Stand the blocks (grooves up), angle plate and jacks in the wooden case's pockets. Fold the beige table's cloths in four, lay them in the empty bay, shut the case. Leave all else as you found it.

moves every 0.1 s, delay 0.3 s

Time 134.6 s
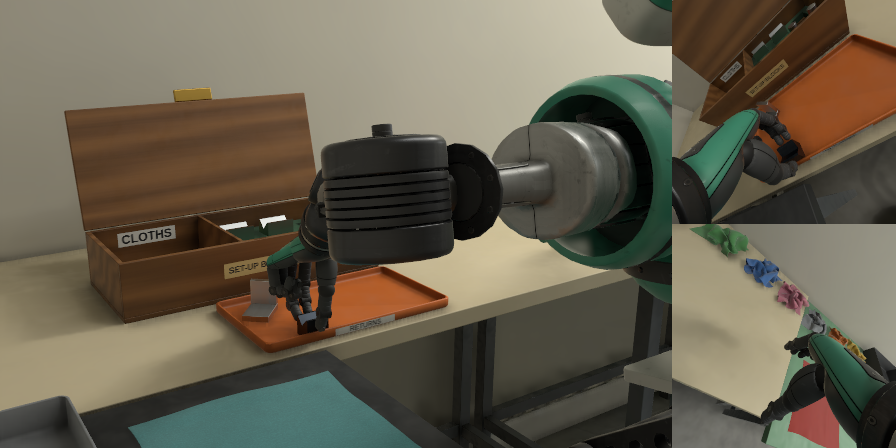C516 R642573589500600501450499587096t515488623i521606624m504606625r487607622l472604602e721505518 L492600493500600500553500415032t515476625i524429625m506430626r490460566l479461559e511533389

Lt500501500i500504500m500501500
Li500504500
Li500504500
Lt500494499i500502500m500504499
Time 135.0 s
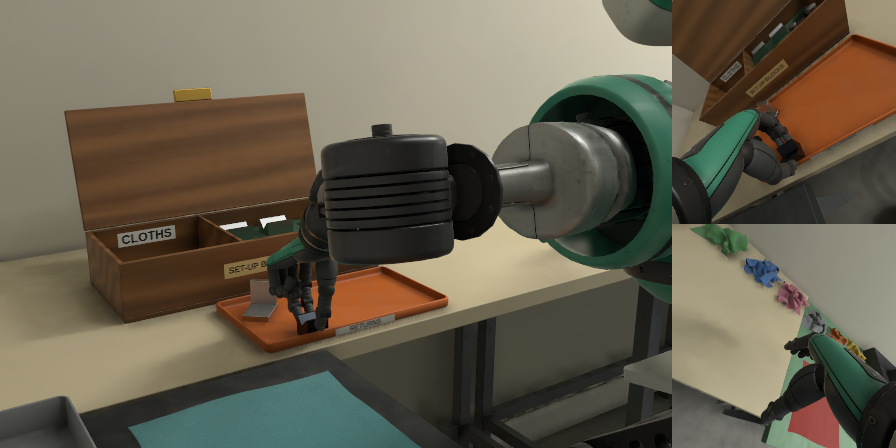C516 R642573589500600501450499587096t515488623i521606624m504606625r487607622l472604602e721505518 L492600493500600500553500415027t515476624i524434625m506435626r490460566l479461559e511533389

Lt501483496i499506498m500509497r500500498l500500498
Lt503473492i498511496m499513495r500500497l501500497
Lt503471490i498513495m499514494
Lt503471490i498514495m499515494r500500497l501499497
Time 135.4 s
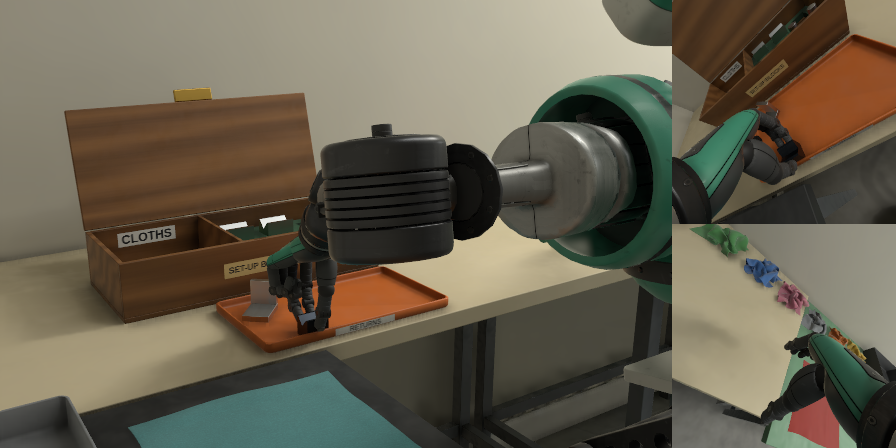C516 R642573589500600501450499587096t515488623i521606624m504606625r487607622l472604602e721505518 L492600493500600500553500415025t515476625i524436626m506435626r490460566l479461559e511533389

Lr500500497
Ll500500498
Lr500500497l500500498
hold
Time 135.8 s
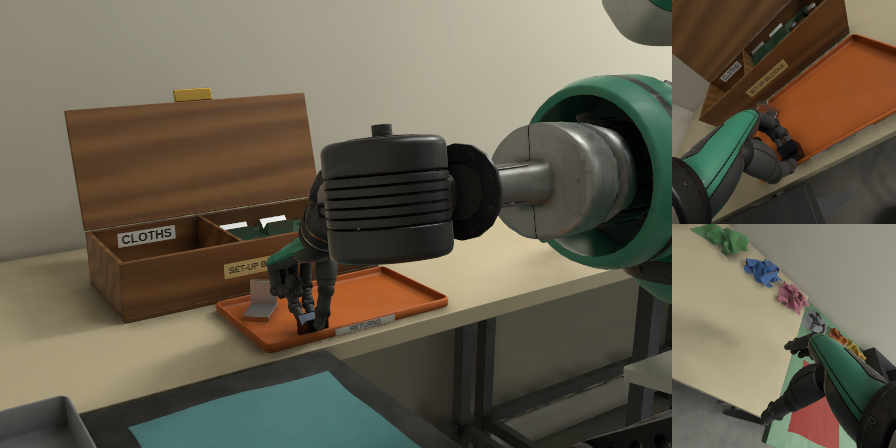C516 R642573589500600501450499587096t515488623i521606624m504606625r487607622l472604602e721505518 L492600493500600500553500415022t515474624i523436625m506436625r490460562l479460556e511533389

L500498500r500499497l500499498
L500494500
L500488500
L500480500r500499499l500499499
L498472505e499504501
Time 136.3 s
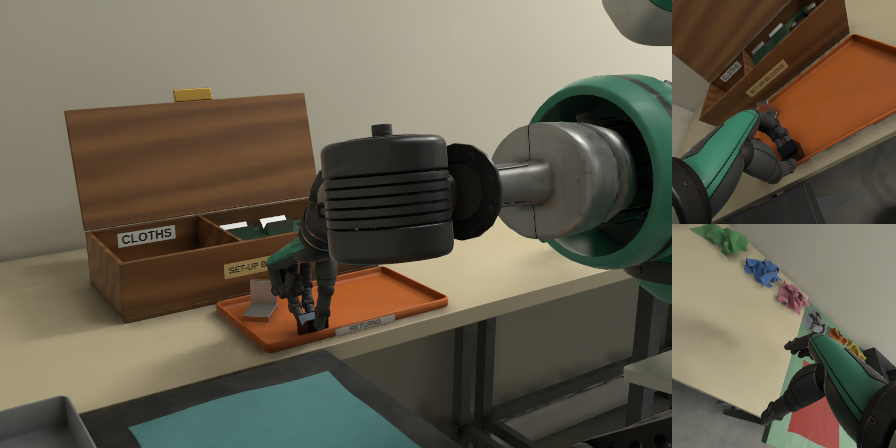C516 R642573589500600501450499587096t515488623i521606624m504606625r487607622l472604602e721505518 L492600493500600500553500415022t515474624i523436625m506437625r490460558l479460553e511533389

L494467512
L491465520r499499499l500499499
L488466524
L487467527
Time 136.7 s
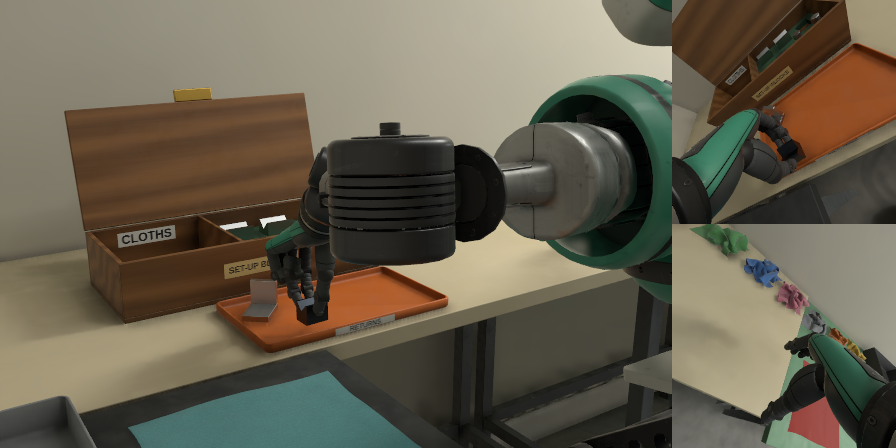C516 R642573589500600501450499587096t515488623i521606624m504606625r487607622l472604602e721505518 L492593494500600500553500415022t515474624i523436625m506437625r490458557l478459552e511533388

L487470527
L486475529
L485482532
L483489536
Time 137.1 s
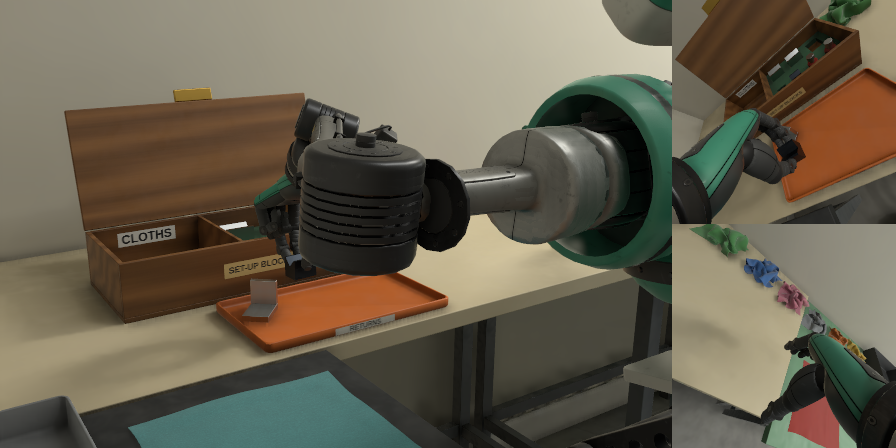C516 R642573589500600501450499587096t515488623i521606624m504606625r487607622l472604602e721505518 L487579503500600500553500415022t515474624i523436625m506437625r490458556l478458551e505535396

L483495538501501500500
L483499539
L483500539
L482500539e493504540
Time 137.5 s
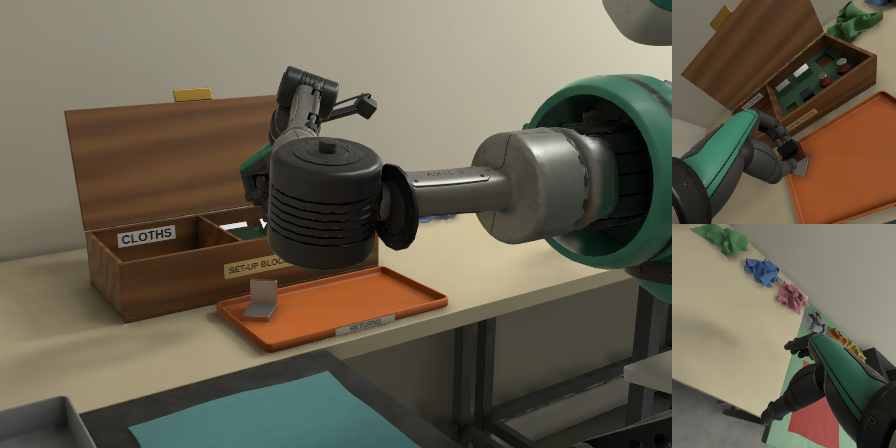C516 R642573589500600501450499587096t515488623i521606624m504606625r487607622l472604602e721505518 L481572515500600500553500415022t515474624i523436625m506437625r490458556l478458551e497538410

L482499540501501501500e495501540
L482500539
L484503536
L487510529
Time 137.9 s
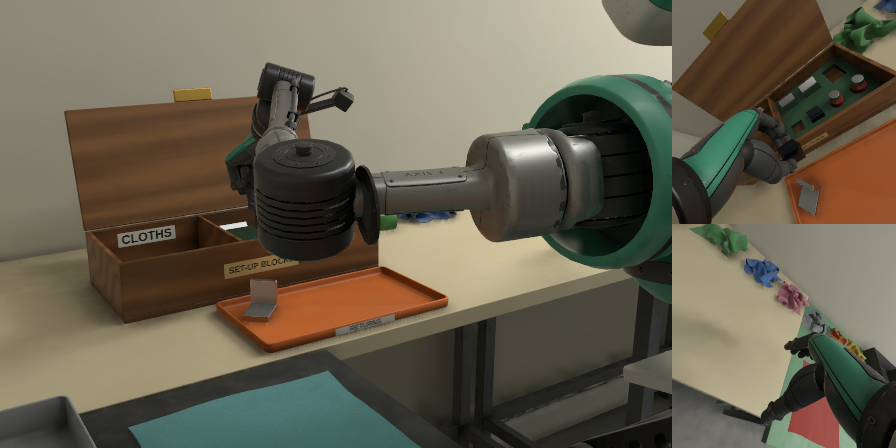C516 R642573589500600501450499587096t515488623i521606624m504606625r487607622l472604602e721505518 L474572531501600500552500415022t515474624i523436625m506437625r490458556l478458551e493541427

L491521520
L494528510
L497529503
L499522500
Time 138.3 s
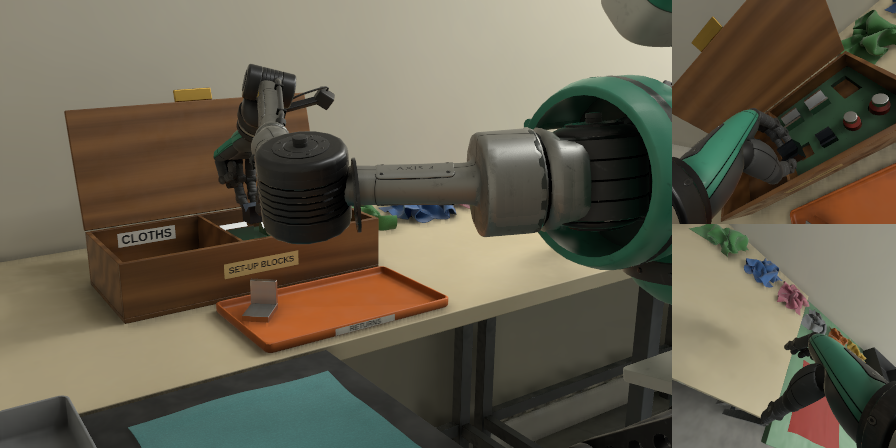C516 R642573590500600501450499587096t515488623i521606624m504606625r487607622l472604602e721505518 L468573546501600500551500414022t515474624i523436625m506437625r490458556l478458551e493542442

L500515499500500501500
L500508499
hold
hold
